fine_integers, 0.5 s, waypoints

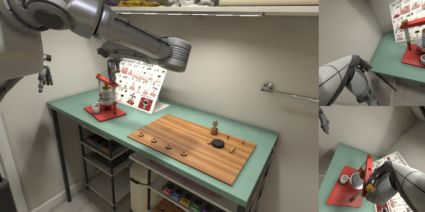R 556 -47 1066, -1 -1 -100, 69 72 -1, 23, tips 15 31 133, 26 72 135, 6 69 134, -11 45 62. L 370 236 1032, 0 0 -100, -82 -57 0, 104, tips 9 10 133, 25 -112 135, 6 -113 135, -11 -113 131. Base. Camera -316 -718 1370, 84 38 -38, 43 -90 3
55625,-4664,106602,-11712,-29141,204,2320,1542,3109,13345,2606,7174,13493,584,6925,13425,-1082,4459,6219,37044,23609,103186,27847,-14484,-18,10370,875,1001,13306,2487,-11242,13486,649,-11261,13530,-1133,-11319,13131,0,0,0

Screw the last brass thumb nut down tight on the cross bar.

55859,-4742,106726,3874,-31067,19,2220,1549,3195,13320,2606,7074,13493,577,6954,13356,-1084,4456,6226,37058,23683,103164,27836,-14477,-14,10370,876,1001,13306,2488,-11244,13485,649,-11260,13530,-1132,-11320,13130,0,0,0
